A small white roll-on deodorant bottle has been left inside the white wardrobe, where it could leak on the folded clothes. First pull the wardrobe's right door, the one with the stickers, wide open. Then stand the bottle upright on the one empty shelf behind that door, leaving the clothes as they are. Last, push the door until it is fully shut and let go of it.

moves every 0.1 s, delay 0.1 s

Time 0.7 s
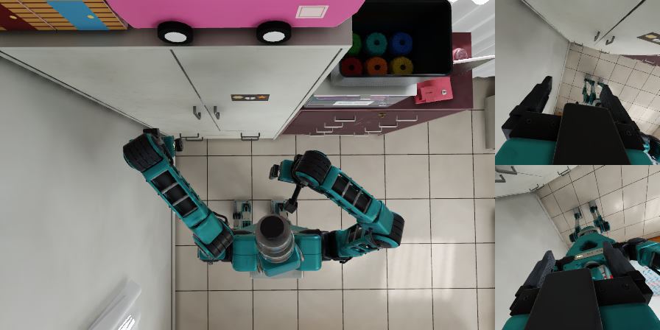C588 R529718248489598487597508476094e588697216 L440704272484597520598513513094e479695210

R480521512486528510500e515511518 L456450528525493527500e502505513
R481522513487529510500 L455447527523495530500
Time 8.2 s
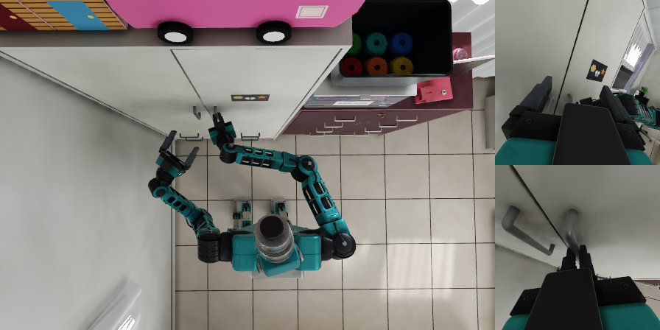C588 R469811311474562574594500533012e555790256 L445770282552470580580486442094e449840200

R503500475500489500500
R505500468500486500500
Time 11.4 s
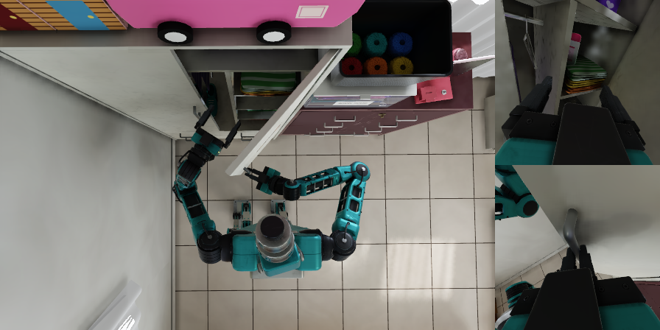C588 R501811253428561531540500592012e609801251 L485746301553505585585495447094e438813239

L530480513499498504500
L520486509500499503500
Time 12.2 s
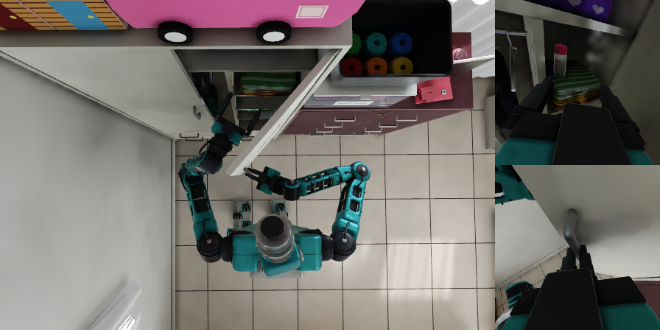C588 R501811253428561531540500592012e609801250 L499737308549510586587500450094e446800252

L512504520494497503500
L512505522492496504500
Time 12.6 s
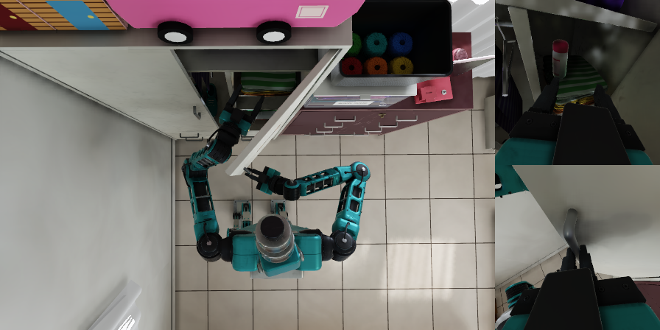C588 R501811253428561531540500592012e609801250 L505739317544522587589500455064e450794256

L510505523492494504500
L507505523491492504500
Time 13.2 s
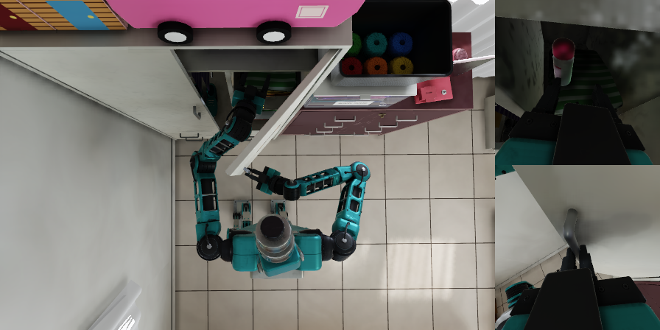C588 R501811253428561531540500592012e609801250 L509743332525541588596500473062e460782261

L498500504
hold
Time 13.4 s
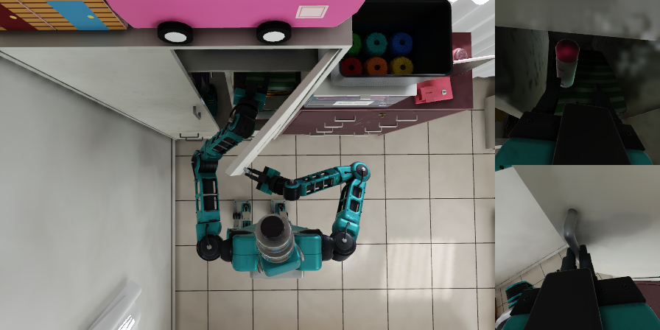C588 R501811253428561531540500592012e609801250 L508743334520543588597500478062e461779262

hold
L498501504498497500500
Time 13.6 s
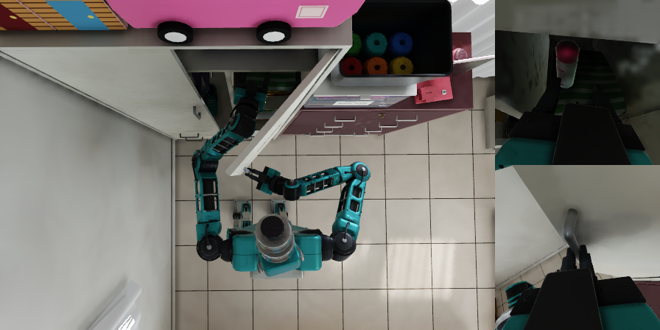C588 R501811253428561531540500592012e609801250 L508743334520543588597500478062e462779262

L495502509497492500500
L493502515498488500500
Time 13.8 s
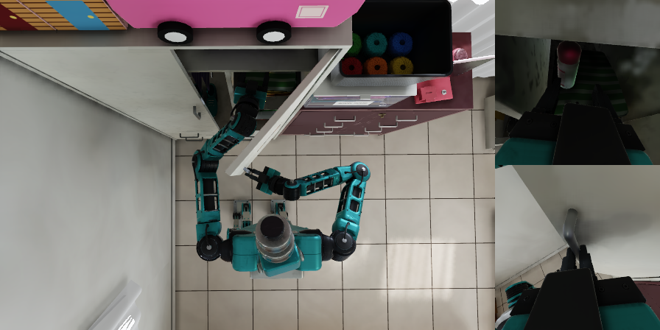C588 R501811253428561531540500592012e609801250 L508743336517545588598500481062e462778262

L491503519498485500500
L490503522500484500500
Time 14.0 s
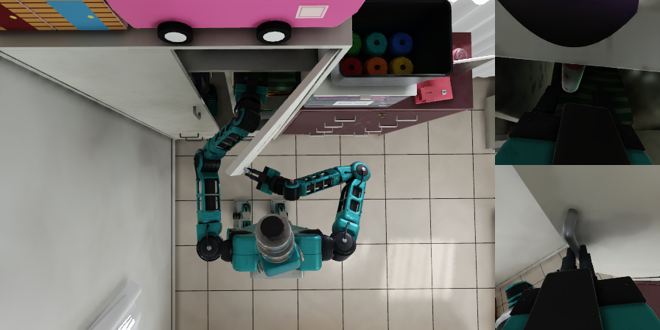C588 R501811253428561531540500592012e609801250 L506744339508546588600500491062e464776262

L490501524502486501496
L494500523504490501500
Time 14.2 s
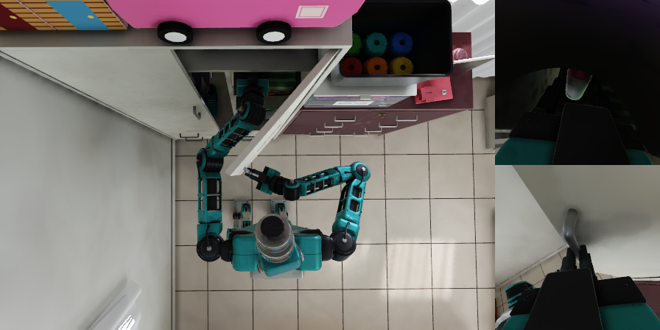C588 R501811253428561531540500592012e609801250 L504745345497546589600500503062e466774263

L497500520505493500500
L499500511503497500496
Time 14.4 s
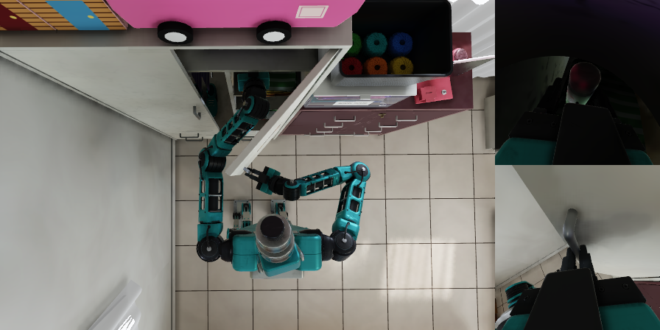C588 R501811253428561531540500592012e609801250 L503745350491543590599500510058e469772263

L499499503
L499499499501500500500
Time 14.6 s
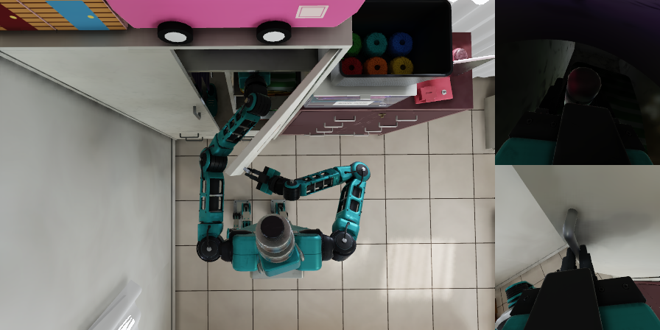C588 R501811253428561531540500592012e609801250 L502745352489542590599500512056e470771263

L499500499500500500496
L500500500500500500500
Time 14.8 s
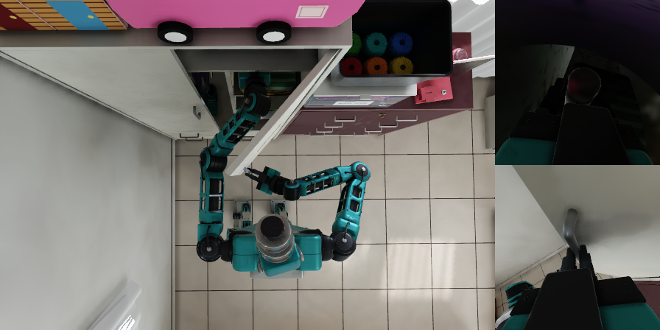C588 R501811253428561531540500592012e609801250 L502744351489541590599500512052e470771263

L500499500500500500496
hold
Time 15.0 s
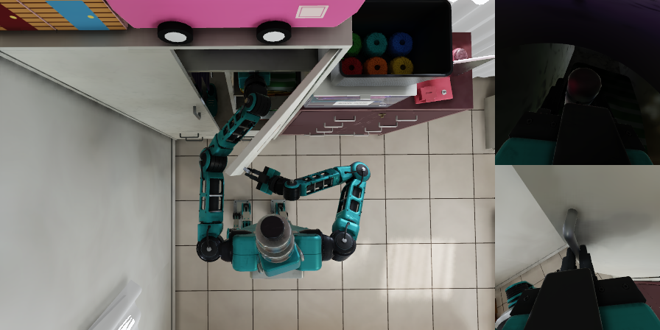C588 R501811253428561531540500592012e609801250 L502744352489542590599500512048e470771263

L499500499500500500496
hold
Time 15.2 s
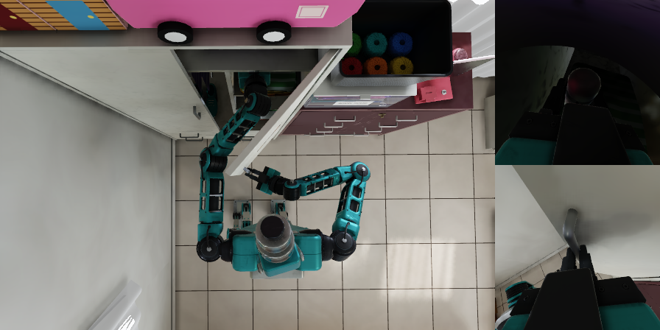C588 R501811253428561531540500592012e609801250 L502744352489542590599500512044e470771263

L499500500500500500496
hold
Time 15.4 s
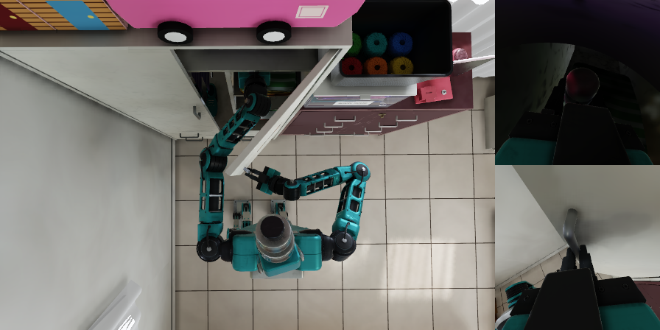C588 R501811253428561531540500592012e609801250 L502745351489542590599500512044e470771263

L500500500500500500496
L500500499500500500505
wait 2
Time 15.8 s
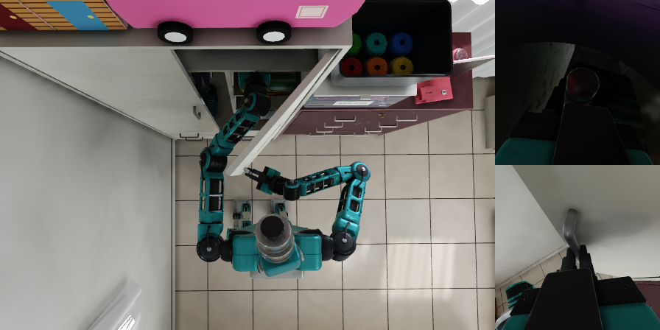C588 R501811253428561531540500592012e609801250 L502745352489542590599501512043e470771263

hold
L502495496500503499500
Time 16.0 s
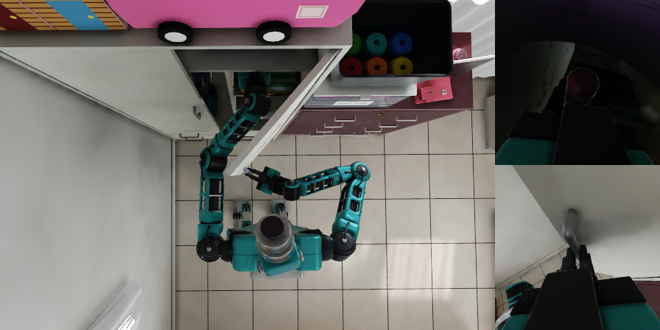C588 R501811253428561531540500592012e609801250 L502745351489542590599501512043e470771263

L505490491500506499500
L508489485500511500500
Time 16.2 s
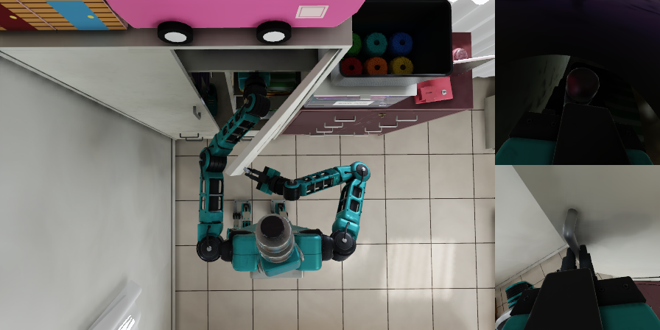C588 R501811253428561531540500592012e609801250 L503743350492542590600500509043e470771263

L511491479500515500500
L511493475500517500500
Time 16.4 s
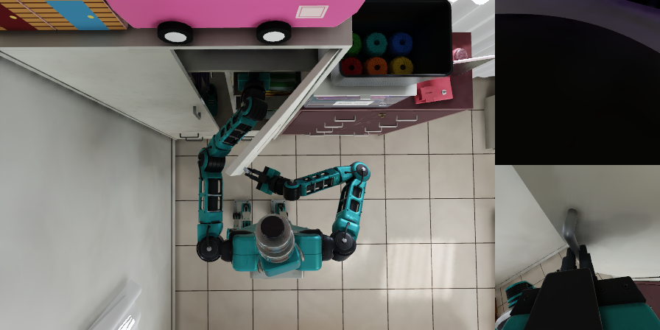C588 R501811253428561531540500592012e609801250 L505741347501542591600500499043e468772263

L510494472500518500500
L509495469500518500500
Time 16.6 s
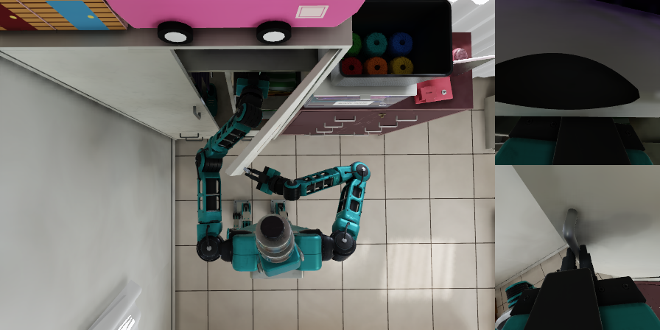C588 R501811253428561531540500592012e609801250 L508740341513542590599500486043e466774263

L505497466500517500500
L500502462500516500500
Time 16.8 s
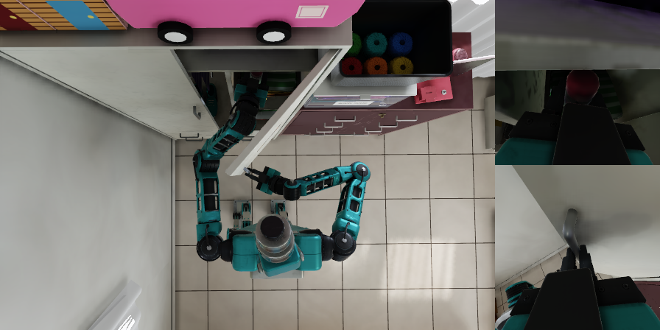C588 R501811253428561531540500592012e609801250 L510739334525541588596500473043e463777262

L496510460500515500500
L497525465499513500500
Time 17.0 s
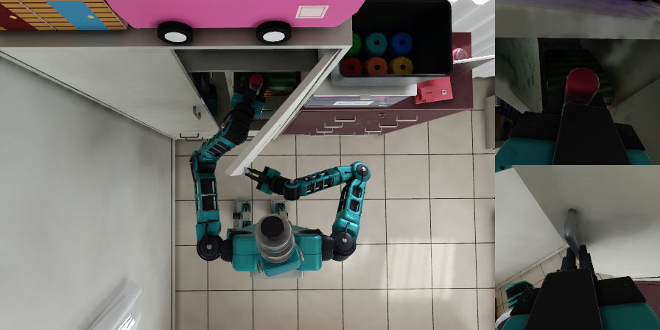C588 R501811253428561531540500592012e609801250 L509740325535541584592500461043e460780262

L498538472499511500500
L500547481499509500500
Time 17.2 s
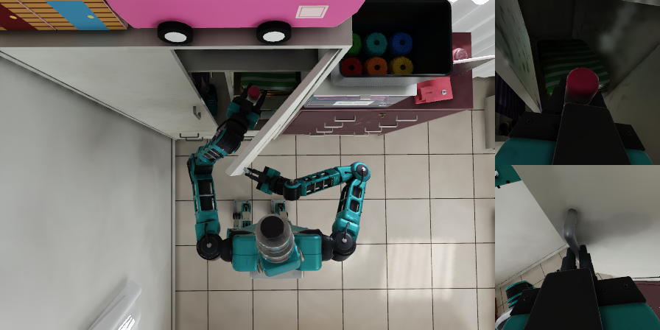C588 R501811253428561531540500592012e609801250 L509746318543541580588500453043e456787260

L502550488500507500500
L504551493500505500500
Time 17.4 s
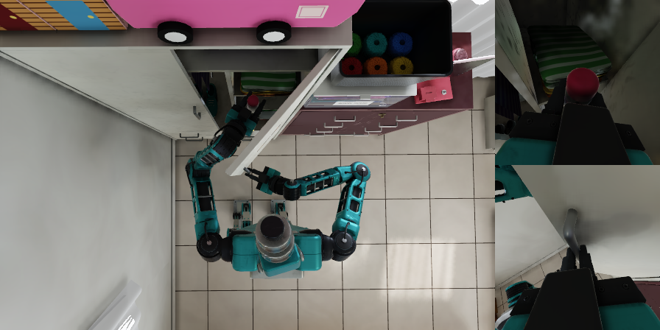C588 R501811253428561531540500592012e609801250 L509757314548541577585500448043e453796256

L505551496500504500500
L506551499
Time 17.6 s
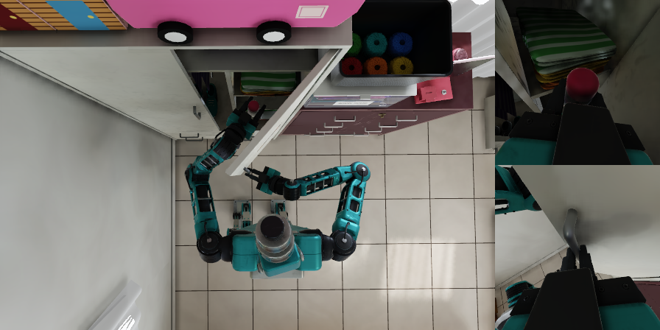C588 R501811253428561531540500592012e609801250 L510768313550541576583500445043e451806250

L506551503499501500500
L507550507
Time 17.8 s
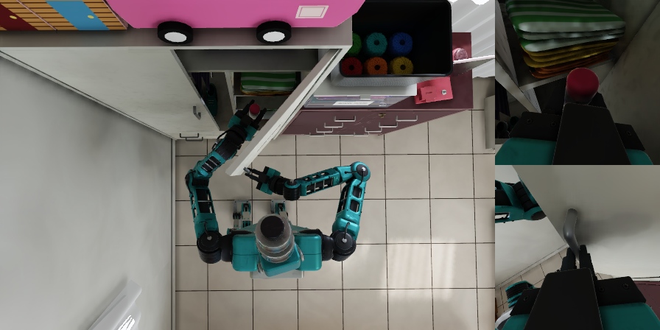C588 R501811253428561531540500592012e609801250 L511779313551541575582500443043e449813244

L508548511
L510546517
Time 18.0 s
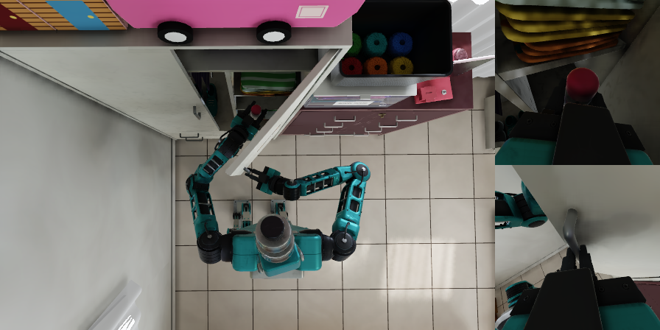C588 R501811253428562531540500592012e609801250 L513790315552542575582500443043e449819239

L512543523
L514538528
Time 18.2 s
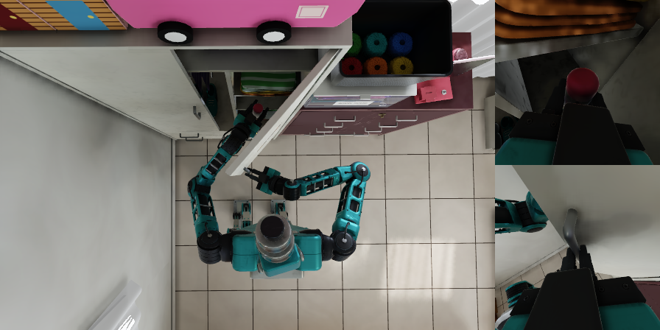C588 R501811253428562531540500592012e609801250 L516801320552542575582500443043e449823235

L514534533
L514529535
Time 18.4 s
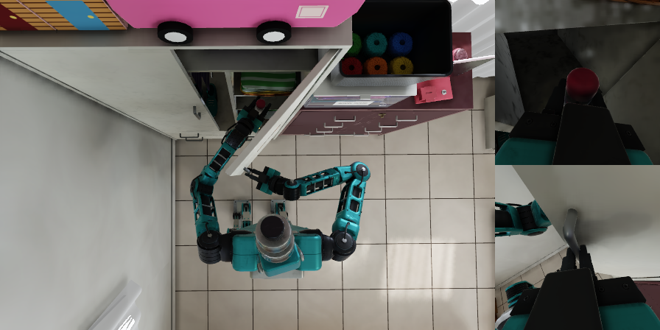C588 R501811253428562531540500592012e609801250 L519809327552542574582500443043e452824235

L513525534
L511522529501500500500
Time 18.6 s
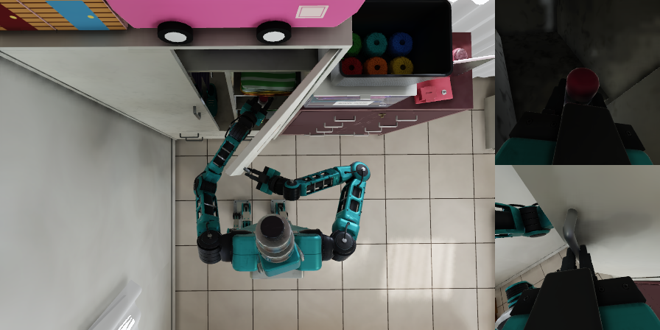C588 R501811253428562531540500592012e609801251 L522815334552542575582500443043e456824237

L509520523
L506517515
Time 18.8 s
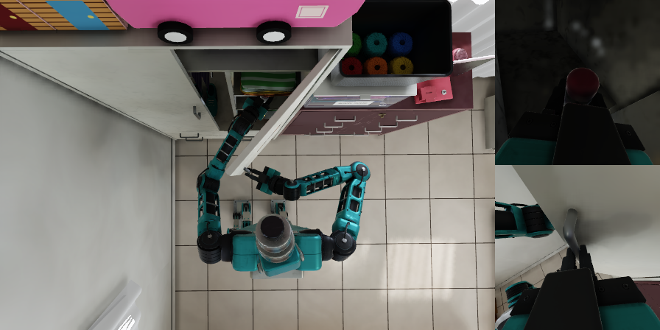C588 R501811253428562531540500592012e609801251 L524821340552542575582500443043e459822239

L503513508
L501507503
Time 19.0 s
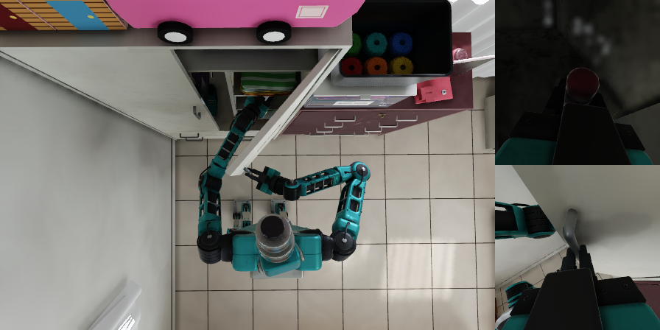C588 R501811253428562531540500592012e609801251 L525825343552542575582500443043e461821240

hold
L500499500
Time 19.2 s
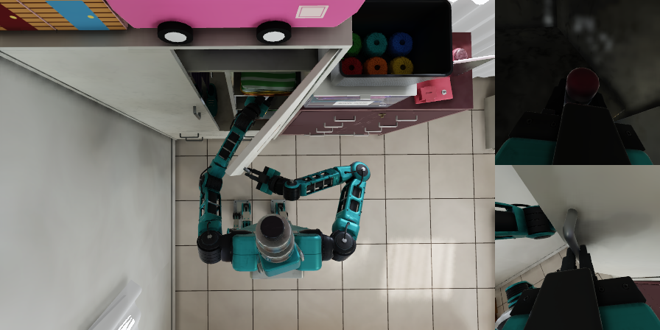C588 R501811253428562531540500592012e609801251 L525826344552541575582500443043e462821240

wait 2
L500501500
L500503500
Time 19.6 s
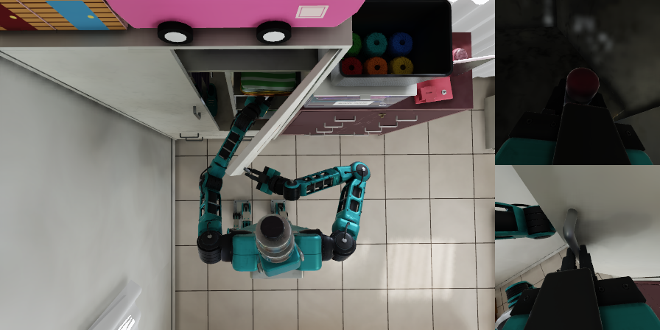C588 R501811253428562531540500592012e609801251 L525826344552541575582500443043e462821240

L500504499
L499504499
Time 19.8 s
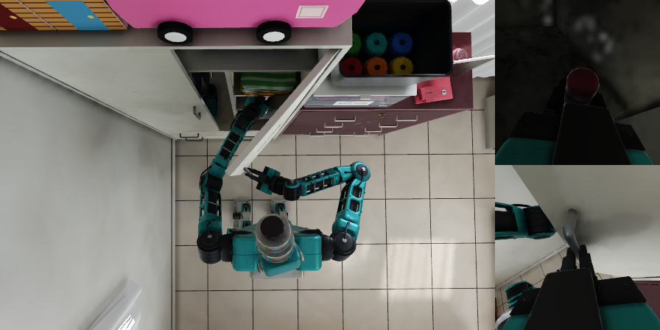C588 R501811253428562531540500592012e609801251 L525827344552541575582500443043e462821240

L499505500
L499507500
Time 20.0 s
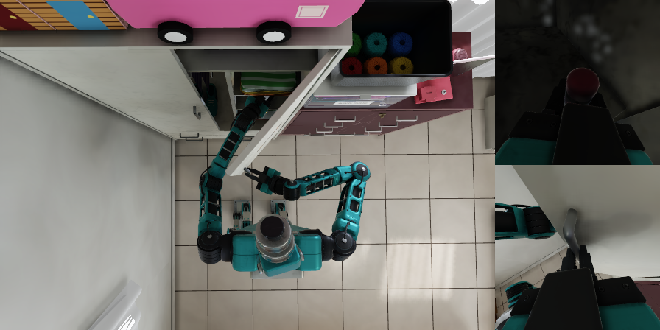C588 R501811253428562531540500592012e609801251 L526827344552541575582500443043e462821240

R500500500500500500500 L499500500
hold
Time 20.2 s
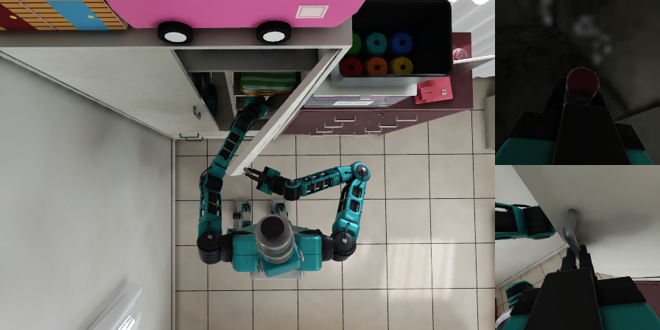C588 R501811253428562531540500592012e609801250 L526827344552541575582501443043e462821240

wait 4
L500500500500500500523
hold
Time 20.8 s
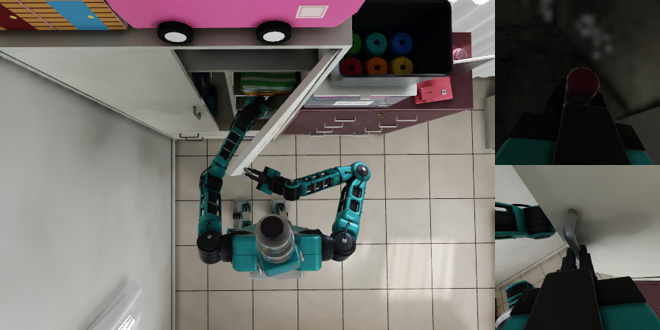C588 R501811253428562531540500592012e609801250 L525827344552541575582500443043e462821240

hold
hold
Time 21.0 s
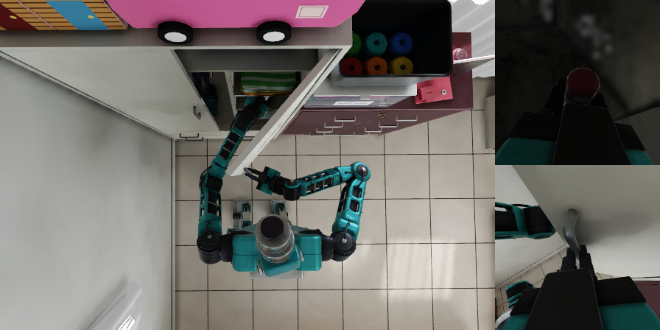C588 R501811253428562531540500592012e609801250 L525827344552541575582500443049e462821240

hold
hold
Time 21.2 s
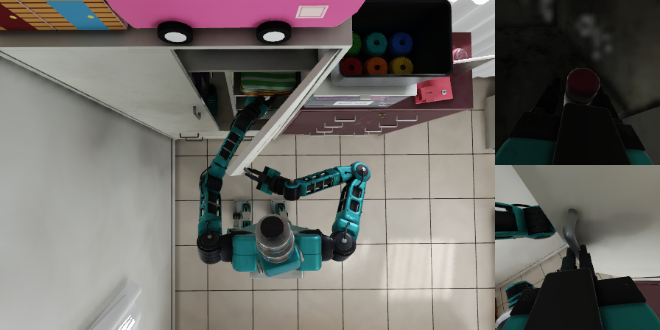C588 R501811253428562531540500592012e609801250 L525827344552541575582500443066e462821240

L498499497
L495499492
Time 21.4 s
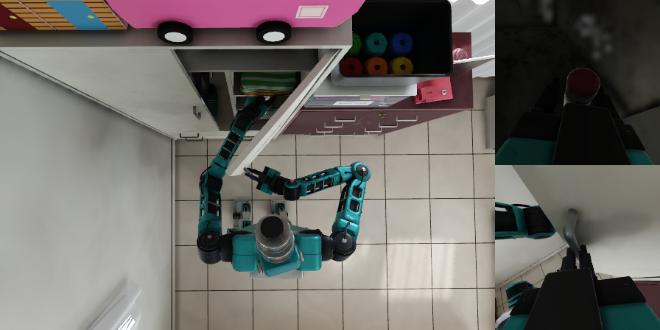C588 R501811253428562531540500592012e609801250 L525827344552541575582500443066e462821240

L490498486
L485497479
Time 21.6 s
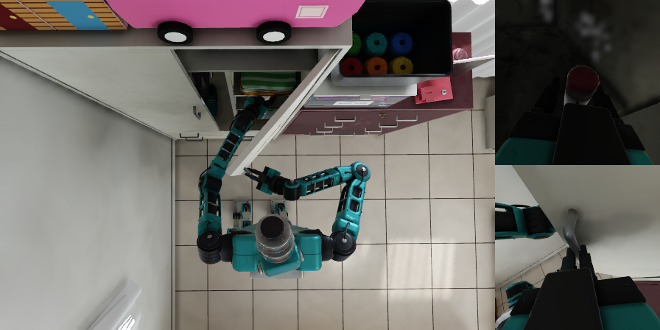C588 R501811253428562531540500592012e609801250 L524826342552541575582500443066e461822239

L480496473
L478496469
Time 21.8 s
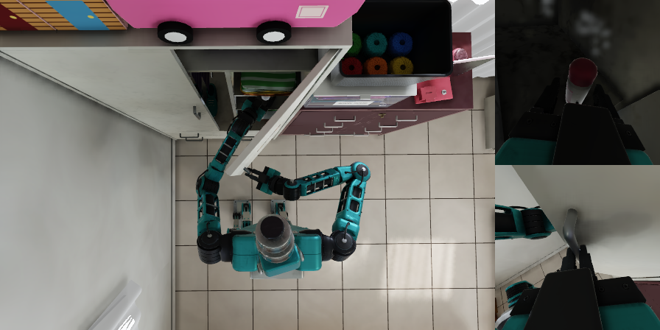C588 R501811253428562531540500592012e609801250 L521826338552541575582500443066e457825236

L479496470
L483497475
